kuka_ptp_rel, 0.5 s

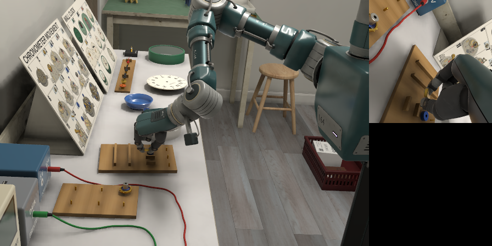R joints 110 29 -123 120 51 -88 95, 518 -116 54, 7 -41 -91, 99 -9 11, 0, tips 15 37 125, 16 56 126, 6 44 67, -10 41 59, -22 40 54. Torso joints 643. Camera 600 920 623, -15 -89 -43, -99 13 8

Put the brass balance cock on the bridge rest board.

PTP_REL {A1 -1.39, A2 13.31, A3 3.39, A4 2.52, A5 -2.93, A6 16.15, A7 2.30}
SET_ring({ring_x 0.4, ring_y -0.3, ring_z 0.9})
